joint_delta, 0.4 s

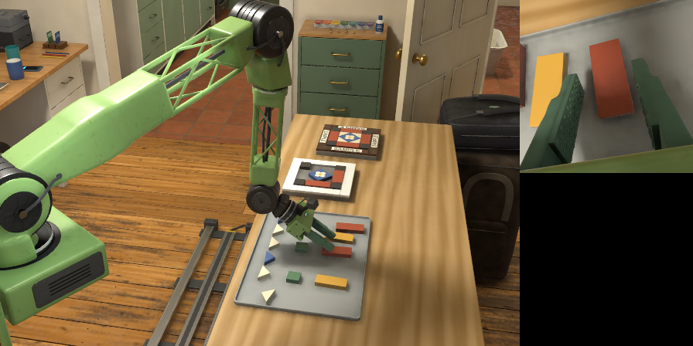R joints 2 71 114 -129 57 5, 842 -187 859, 46 -67 -59, -83 -56 0, 45. Torso joints 899. Base. Camera -309 -1047 1886, 62 61 -49, 70 -71 -1

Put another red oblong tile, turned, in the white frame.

R501514492497504505500 B500500500
